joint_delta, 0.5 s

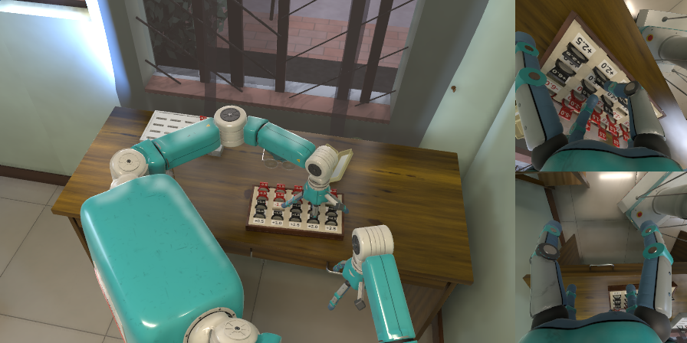R joints 75 71 -42 119 103 -108 -23, 397 -278 181, 0 0 -100, 0 100 0, 126, tips 0 -73 123, 72 0 123, 0 72 123, -72 0 123. L joints 94 25 -72 75 -90 91 -60, 510 25 85, 0 0 -100, -63 -78 0, 17, tips 0 15 123, 95 0 109, 0 -15 123, -92 0 112. Torso joints 304. Base. Camera -80 -592 1197, 35 56 -75, 85 -53 0

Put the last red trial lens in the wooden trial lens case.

Ri500500500 L478646524643528526494500t500500500i501500499m500500500r497500497 B500500500
